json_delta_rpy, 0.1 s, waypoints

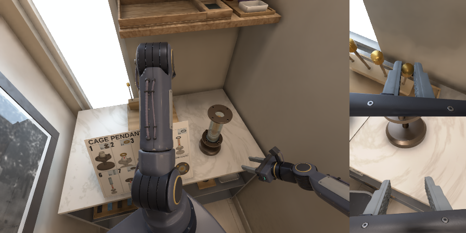R 471 121 837, -8 70 -71, 99 12 0, 50. L 379 762 942, 5 72 -70, 100 -7 0, 17. Base. Head 54 50. Camera 19 64 1541, 38 52 -77, 81 -59 0

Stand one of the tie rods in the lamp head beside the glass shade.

{"right": {"position": {"x": 0.3, "y": -0.1, "z": 0.5}, "rotation": {"roll": -0.1, "pitch": -0.1, "yaw": -0.3}}, "left": {"position": {"x": 0.7, "y": 0.1, "z": 0.0}, "rotation": {"roll": -0.4, "pitch": 0.1, "yaw": -0.1}, "grip": 0.13}, "base": {"forward": 0.1, "left": 0.2, "turn_left": -0.1}, "head": {"pan": -0.2, "tilt": 0.0}}
